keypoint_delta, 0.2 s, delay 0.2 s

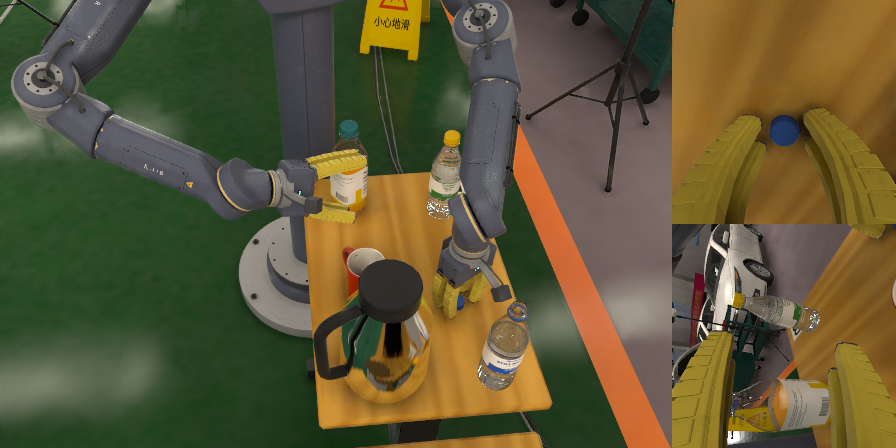R 30 798 830, 88 32 36, -18 91 -37, 90. L 223 961 684, 0 100 0, -81 0 -58, 39. Camera 1731, -1 74 68, 100 1 0

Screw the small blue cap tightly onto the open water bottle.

R500500500499504498501496502 L499500500519501514482501487
